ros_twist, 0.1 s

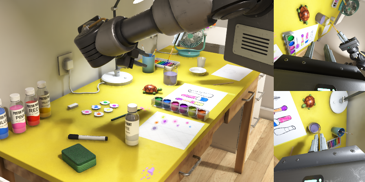R 694 -171 204, 31 18 -93, 87 35 36, 5. L 626 54 178, 5 -88 -47, 27 -44 86, 33. Camera -398 806 591, 75 -53 -40, -57 -82 1

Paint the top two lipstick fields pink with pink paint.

right_twist: {linear: {x: 0.001, y: -0.004, z: -0.150}, angular: {x: -0.10, y: 0.01, z: 0.05}}
right_gripper: {position: 0.000}
left_twist: {linear: {x: 0.000, y: 0.000, z: 0.000}, angular: {x: 0.00, y: 0.00, z: 0.00}}
left_gripper: {position: 0.033}
